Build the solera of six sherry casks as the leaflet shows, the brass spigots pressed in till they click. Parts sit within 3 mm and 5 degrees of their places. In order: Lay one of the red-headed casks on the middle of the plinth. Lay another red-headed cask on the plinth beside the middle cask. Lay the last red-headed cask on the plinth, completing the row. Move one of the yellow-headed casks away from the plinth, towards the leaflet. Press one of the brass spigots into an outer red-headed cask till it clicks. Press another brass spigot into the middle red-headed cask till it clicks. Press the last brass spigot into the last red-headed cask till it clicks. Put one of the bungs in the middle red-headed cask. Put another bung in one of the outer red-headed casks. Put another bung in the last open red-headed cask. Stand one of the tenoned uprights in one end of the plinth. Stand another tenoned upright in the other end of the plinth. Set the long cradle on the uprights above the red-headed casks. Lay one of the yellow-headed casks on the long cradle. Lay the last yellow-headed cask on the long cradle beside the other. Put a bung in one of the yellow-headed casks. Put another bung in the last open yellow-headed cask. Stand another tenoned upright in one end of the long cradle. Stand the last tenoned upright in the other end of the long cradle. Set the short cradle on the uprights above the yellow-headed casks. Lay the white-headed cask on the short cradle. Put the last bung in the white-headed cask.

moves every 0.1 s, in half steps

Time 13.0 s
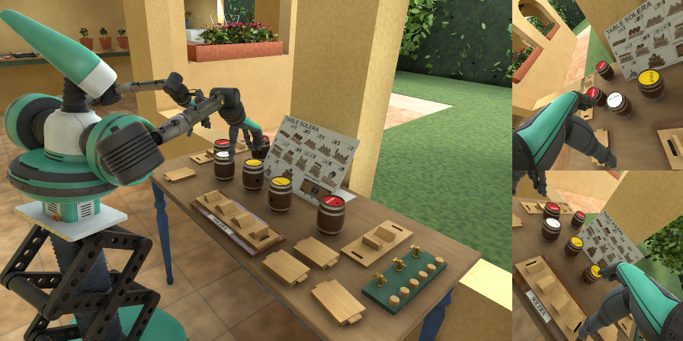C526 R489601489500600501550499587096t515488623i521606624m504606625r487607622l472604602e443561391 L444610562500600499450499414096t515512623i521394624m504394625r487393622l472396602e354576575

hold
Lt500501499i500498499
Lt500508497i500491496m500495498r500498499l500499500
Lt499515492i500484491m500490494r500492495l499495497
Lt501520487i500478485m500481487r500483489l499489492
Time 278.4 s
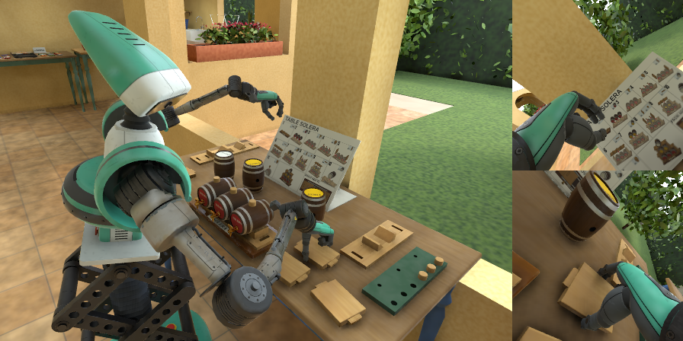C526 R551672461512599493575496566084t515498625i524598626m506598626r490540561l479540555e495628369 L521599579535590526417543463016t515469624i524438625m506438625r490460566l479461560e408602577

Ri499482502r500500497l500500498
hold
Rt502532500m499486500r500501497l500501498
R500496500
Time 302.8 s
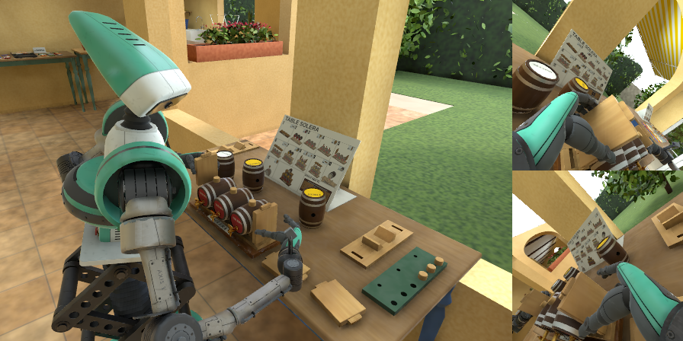C526 R516650463439511578579499562096t515488623i524604625m506606626r490540566l478540559e462642355 L453641541562509422421506439086t515508624i521407625m504407625r487407621l472411609e343629509

L513530481480492496500
L507534489487494498500
L503530495
L500522497
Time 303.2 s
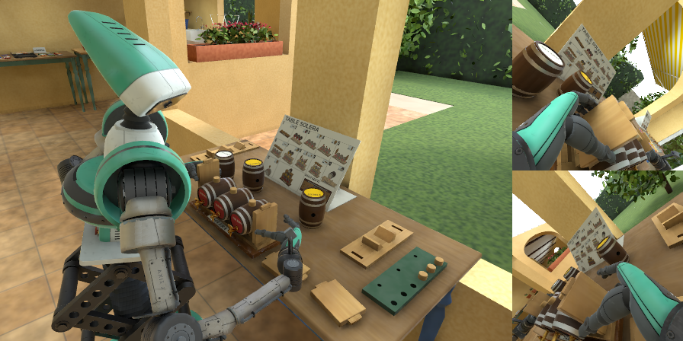C526 R516650463439511578579499562096t515488623i524604625m506606626r490540566l478540559e462641356 L455647538564501424424502436086t515508624i521407625m504407625r487407621l472411609e345632504

L500514500t502467503
hold
hold
L498500501
hold
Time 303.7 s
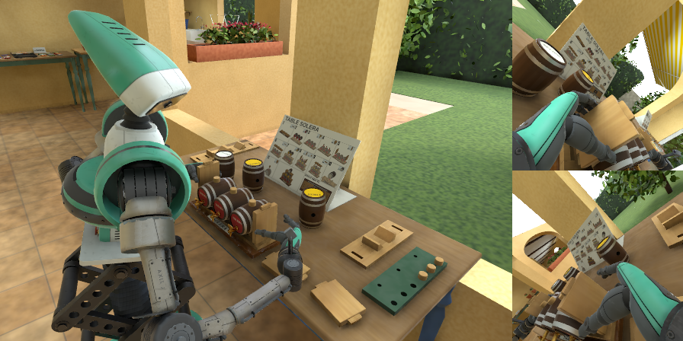C526 R516650463439511578579499562096t515488623i524604625m506606626r490540566l478540559e462641356 L455648539564501423423502436086t515508624i521407625m504407625r487407621l472411609e346633504

hold
hold
L500502500
L499506498499500498500
L496510498
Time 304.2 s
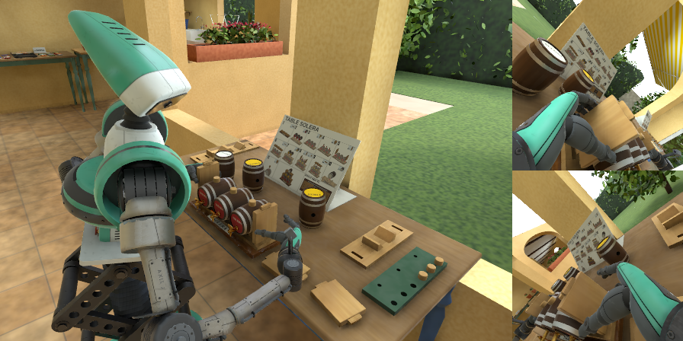C526 R516650463439511578579499562096t515488623i524604625m506606626r490540566l478540559e462641356 L454650539564501424424503436086t516508624i521407625m504407625r487407621l472411609e346633504

L496514498497500500500
L497516500497502500500
L500516500
L500514500
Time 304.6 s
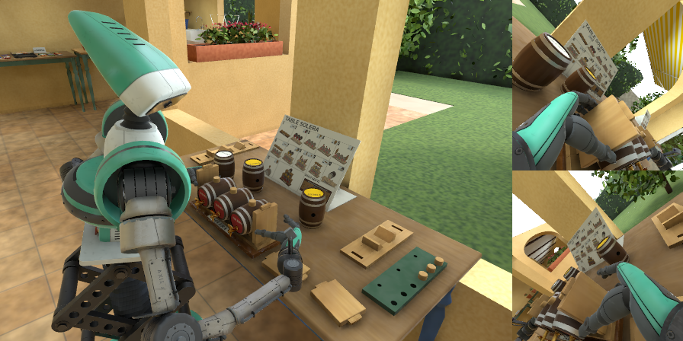C526 R516650463439511578579499562096t515488623i524604625m506606626r490540566l478540559e462641356 L454653538564500423423502436086t516508624i521407625m504407625r487407621l472411609e347634504

L499514498
L499512498
L500508500
L500504500
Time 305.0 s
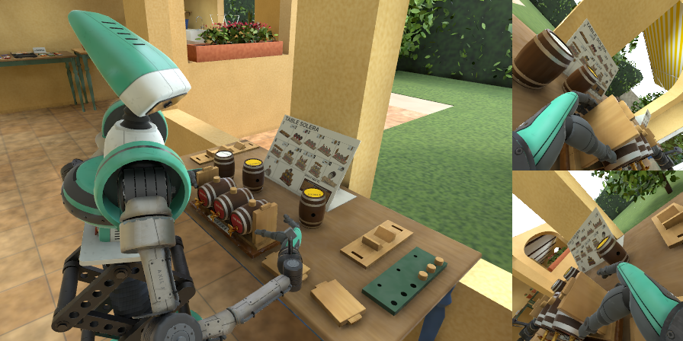C526 R516650463439511578579499562096t515488623i524604625m506606626r490540566l478540559e462641356 L454655538564499423423502436086t516508624i521407625m504407625r487407621l472411609e348635503

L500504500t499468503i500519500r500505501
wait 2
Lt498476503i499514500m500508499r500503500
L499502498t499492502i500505501m500503500r500501500
L497502497t500501500i500499500m500499500r500499500
L496500495t500501500i500499500m500499500r500499500l500498500
Lt500501499i500499500m500498500r500498500l500497499
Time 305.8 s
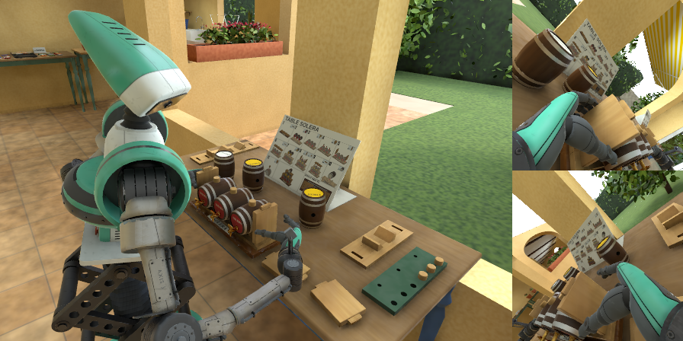C526 R516650463439511578579499562096t515488623i524604625m506606626r490540566l478540559e462641356 L454655538564500423423502436091t517510624i522404625m505404625r488405622l472410609e348635503

L496498495499500498500t500502499i500499500m500498500r500498500l500497499
Lt500505497i500494500m500494500r500493500l500493497
Lt499507497i499491499m499487500r500486499l500489495
L498500501t498504498i499491498r500488499l500487494
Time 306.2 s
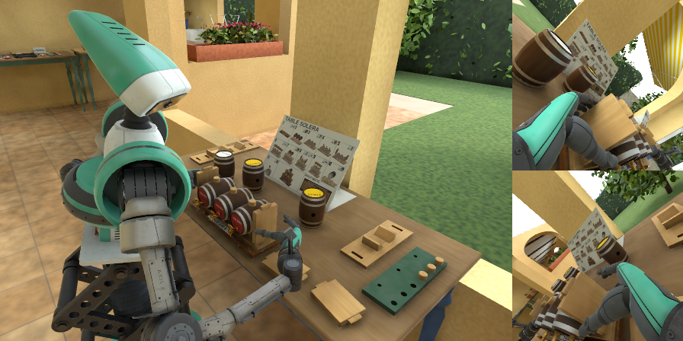C526 R516650463439511578579499562096t515488623i524604625m506606626r490540566l478540559e462641356 L453655537564499423423502436096t517514621i522396625m504394625r487394621l473404607e348635502

L497498505t498501500m499494499r500494499
L492494512t499498501i500498499m500500499r500501500l499493496
L487492516m500502500r500501500l499496498
L483490520i500501500r500501500e492492512
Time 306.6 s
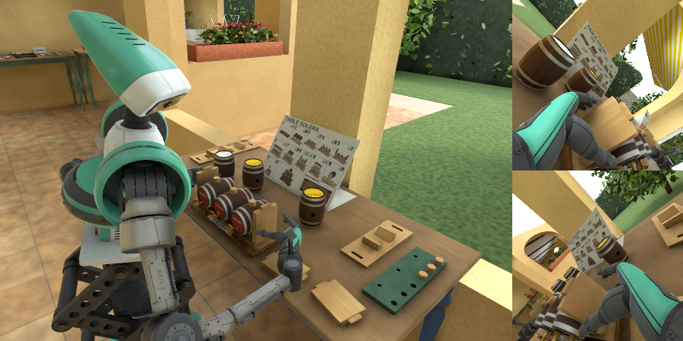C526 R516650463439511578579499562096t515488623i524604625m506606626r490540566l478540559e462641356 L451654540564499423423502436096t515513622i521393623m504392625r487392621l472396603e347635503

L481490521
L483492520
L489492515
L494496508
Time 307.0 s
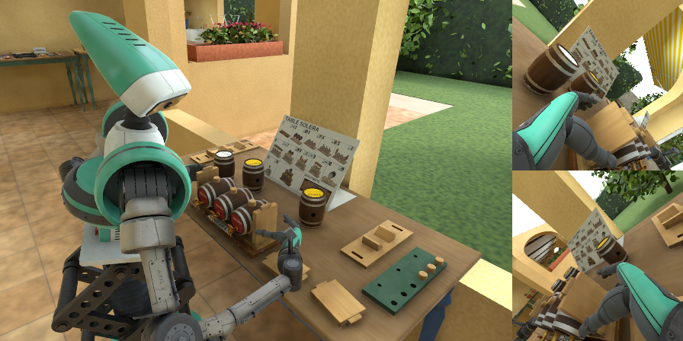C526 R516650463439511578579499562096t515488623i524604625m506606626r490540566l478540559e462642355 L448652544564499423423502436096t515513622i521394623m504393625r487392621l472395602e346633505

L497498503
hold
hold
L497470503500500503500t500499501i500500501m500503501r500501501l500503502
L497438505t499494502i500505502m500509500r500507501l500507504
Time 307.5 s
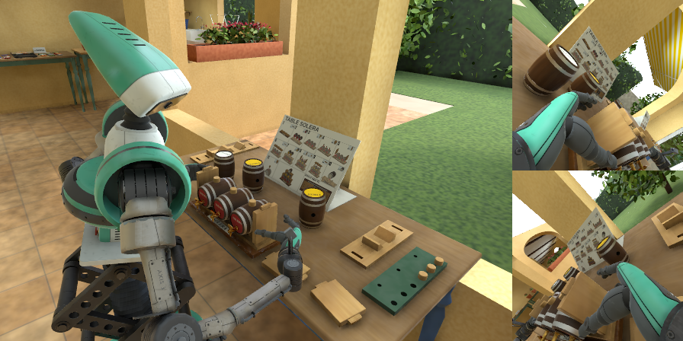C526 R516650463439511578579499562096t515488623i524604625m506606626r490540566l478540559e462642355 L448650544564499423423502436096t515513622i521393623m504393625r487393621l472395602e345633505

L495422507497498503500t500490502i500510502m500511500r500511501l501508504e488482492
L495428507497498503500t500490501i500510501m500504499r500506500l501504502e492490488
L498454504i500506500m500504500r500504500l500503501e496496493
Lt500496500i500501500r500503500
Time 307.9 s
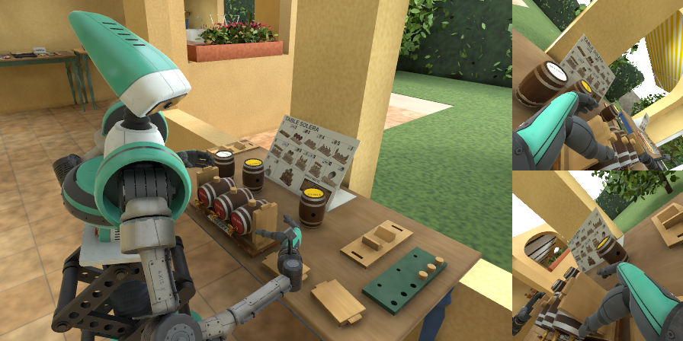C526 R516650463439511578579499562096t515488623i524604625m506606626r490540566l478540559e462642355 L447637545565500424424500435085t515502624i521404625m504402625r488401622l472402606e343629504

L500498500t500499500i500501500r500503500
Ll501502501
Li500501500
L503496503502500499500
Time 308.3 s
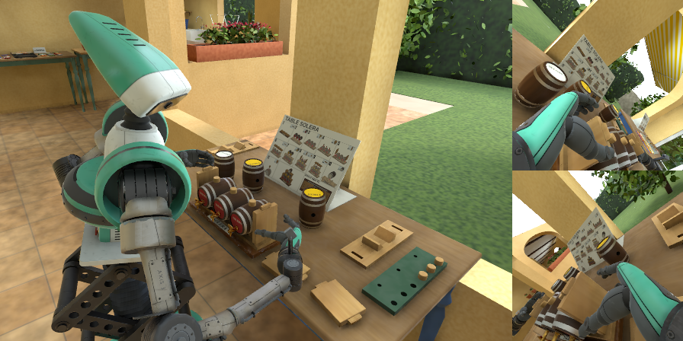C526 R516650463439511578579499562096t515488623i524604625m506606626r490540566l478540559e462642355 L447636545565499424424500435082t515501624i521405625m504405625r488404622l473405607e343630504

L509488508507500496500l500499500
L516474515513500494500l499498499e514518517
L522460523522502492500e522530523
L527444532529500488500e533538532
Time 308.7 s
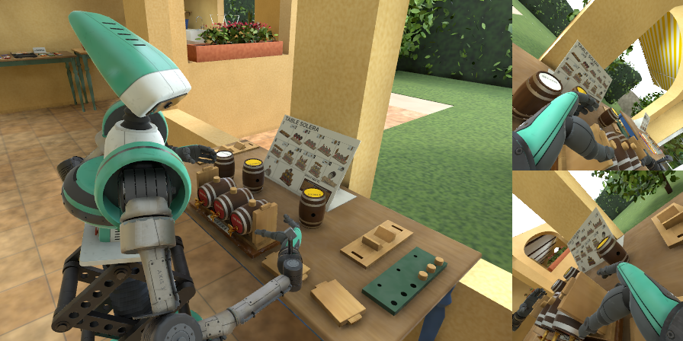C526 R516650463439511578579499562096t515488623i524604625m506606626r490540566l478540559e462642355 L450632548564504423423509436082t515501624i521405625m504405625r488404622l473406607e346633507

L531428537537498485500e541542542
L531410542541496481500e549544548
L525394547544492478500e558546553
L515378548546488477500e566544556
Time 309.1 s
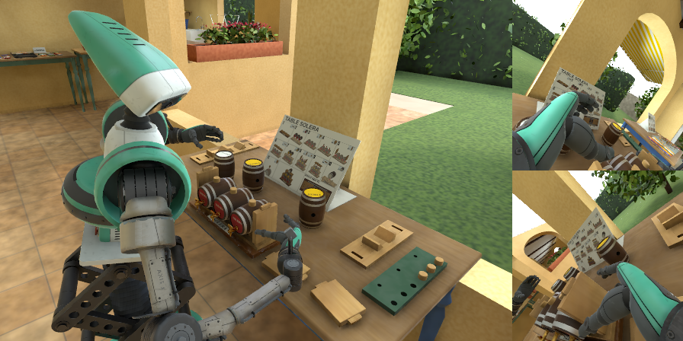C526 R516650463439511578579499562096t515488623i524604625m506606626r490540566l478540559e462641356 L456614557567517428428536441082t515501624i521405625m504405625r488404622l473407608e356642517

L503366547549482474500e572540560
L489356543549478471500e577532563
L473352539548474470500e580524563
L456352532544472468500e580514563
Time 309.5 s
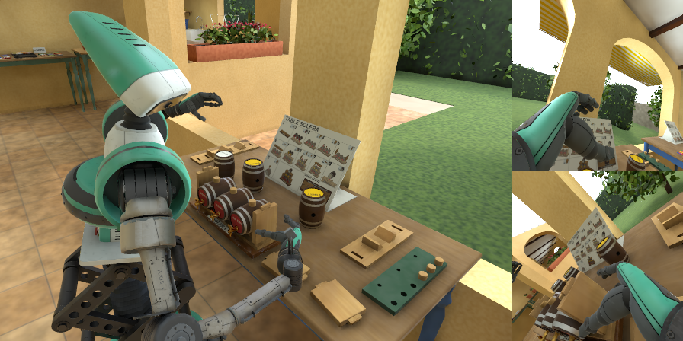C526 R516650463439511578579499562096t515488623i524604625m506606626r490540566l478540559e462642356 L455585567581525447446568450082t515501624i521405625m504405625r488404622l473407608e371648530

L440356525541470465500e580506560
L426366518536468465500e576500556
L413382511528468465500e571494550
L407400505521470466500e563492543
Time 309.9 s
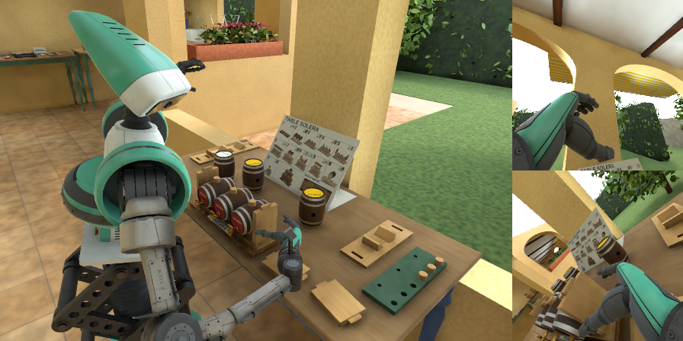C526 R516650463439511578579499562096t515488623i524604625m506606626r490540566l478540559e462642356 L440557572595515472475589462082t515501624i521405625m504405625r488404622l473407608e387648543

L408416500517472467500e554488538
L416436497514476473500e544486531
L428452496511482475500e536486524
L446468496507488481500e527490516
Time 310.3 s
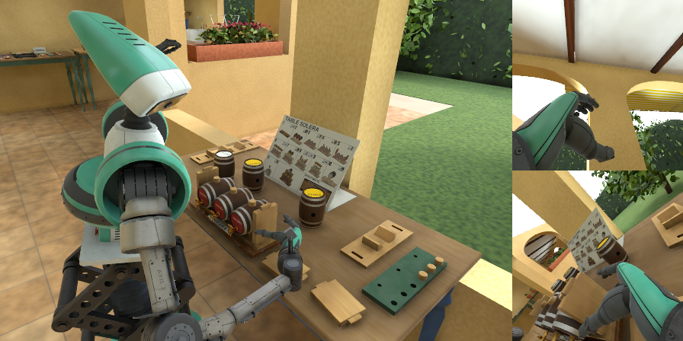C526 R516650463439511578579499562096t515488623i524604625m506606626r490540566l478540559e462641356 L423542573600497490500595470082t515501624i521405625m504405625r488404622l473407608e396645550

L466482497504492489500e518494511
L485492497502496496500
hold
L500500500
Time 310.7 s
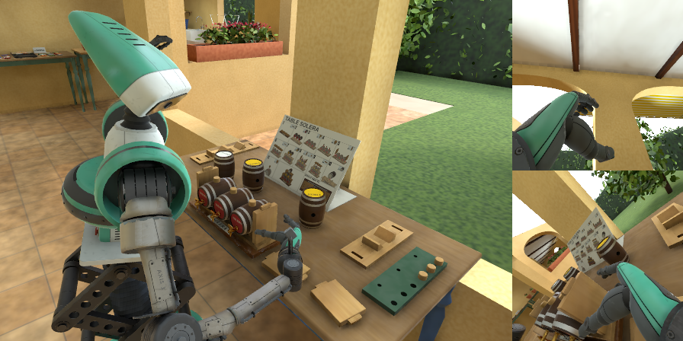C526 R516650463439511578579499562096t515488623i524604625m506606626r490540566l478540559e462642356 L418540573600492494506596472082t515501624i521405625m504405625r488404622l473407608e398644551

hold
hold
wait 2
L508500506497500503500
L521504522488504508500e498496507
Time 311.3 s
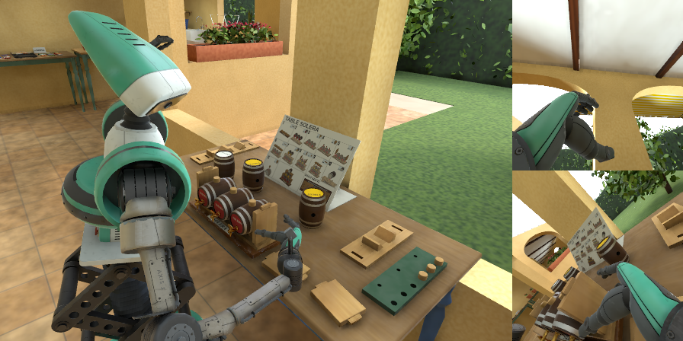C526 R516650463439511578579499562096t515488623i524604625m506606626r490540566l478540559e462642356 L420540574600494494504595470082t515501624i521405625m504405625r488404622l473407608e398644551

L543510542479506515500e499488514
L566520562470508526500e498482520
L589534580457508536500e492476525
L609552594447506545500e491470529
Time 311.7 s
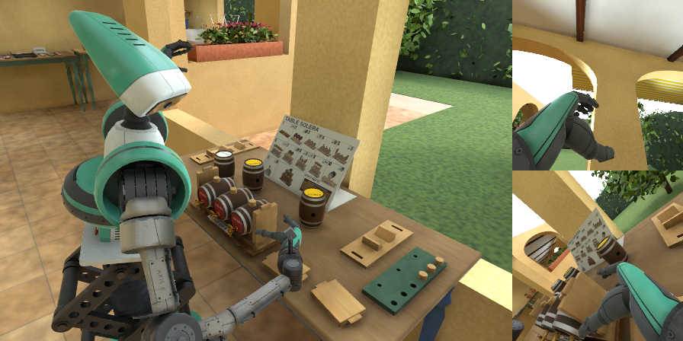C526 R516650463439511578579499562096t515488623i524604625m506606626r490540566l478540559e462642356 L435546587598512487483584448082t515501624i521405625m504405625r488404622l473407608e398641555

L623574605437500556500e492466533
L630598610431492564500e490460535
L623624611428478569500e489458533
L606648609427464575500e489456533
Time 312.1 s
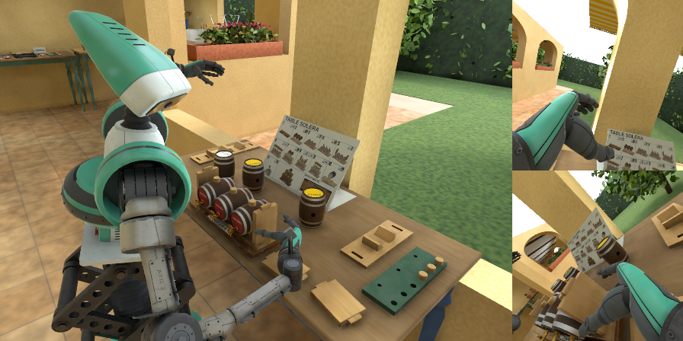C526 R516650463439511578579499562096t515488623i524604625m506606626r490540566l478540559e462642356 L460569609586546478460535415082t515501624i521405625m504405625r488404622l473407608e396633562

L578666607433450578500e489454530
L540672603441438579500e488454529
L501666597455428577500e488456526
L466650587468422574500e490458522
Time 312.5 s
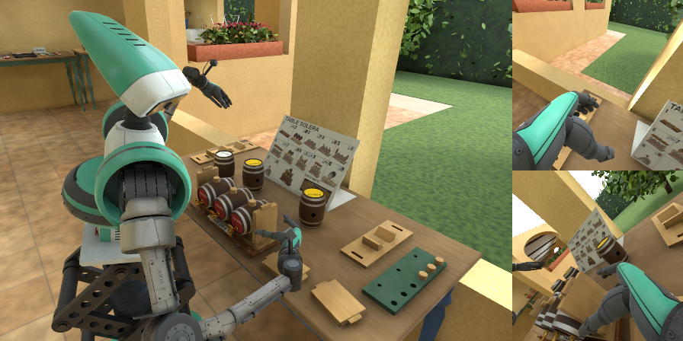C526 R516651463439511578579499562096t515488623i524604625m506606626r490540566l478540559e462642356 L466606630558580485497484401082t515501624i521405625m504405625r488404622l473407608e394624568

L438622576482420568500e490460519
L421594565494424560500e490464516
L418568551503434553500e492470512
L427542541509448542500
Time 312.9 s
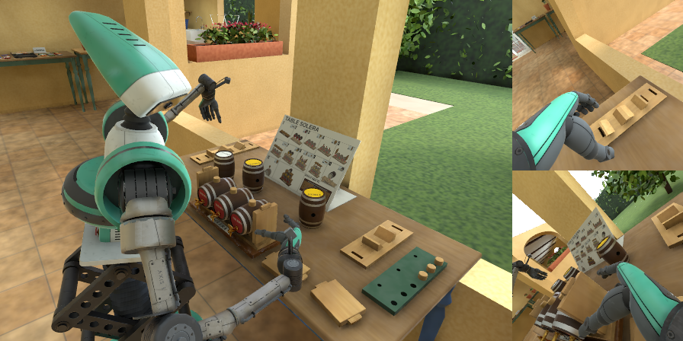C526 R516650463439511578579499562096t515488623i524604625m506606626r490540566l478540559e462642355 L449624643525597503550489414082t515501624i521405625m504405625r488404622l473407608e392617571

L442524528510462531500
L463514515506476519500
L484504506
hold
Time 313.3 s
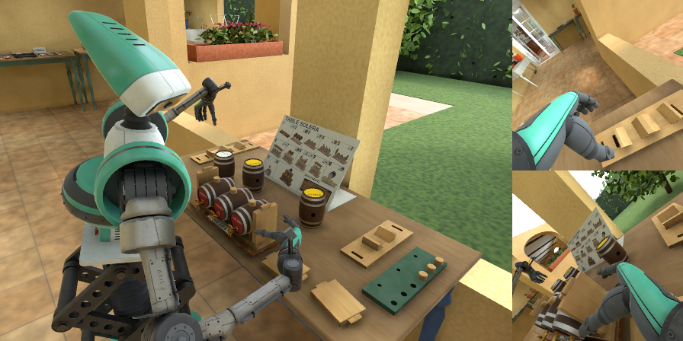C526 R516650463439511578579499562096t515488623i524604625m506606626r490540566l478540559e462642356 L443627646513599509563499422082t515501624i521405625m504405625r488404622l473407608e392614572

hold
L508510506
L516522515501500502500
L529542525
L541558536
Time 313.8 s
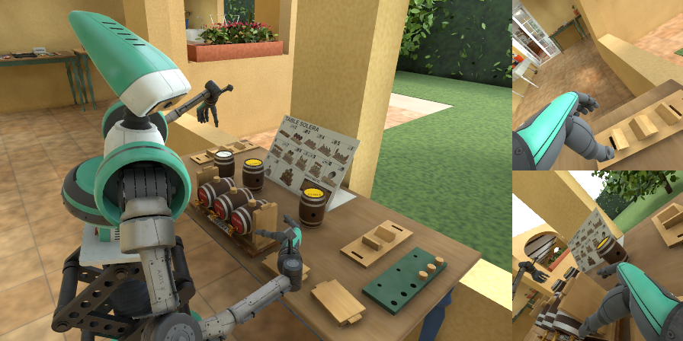C526 R516650463439511578579499562096t515488623i524604625m506606626r490540566l478540559e462642356 L446632649512599510563500422082t515501624i521405625m504405625r488404622l473407608e394614573

L549570542500500500500
L553574547500500500500
L552576545
L549574542501500502500
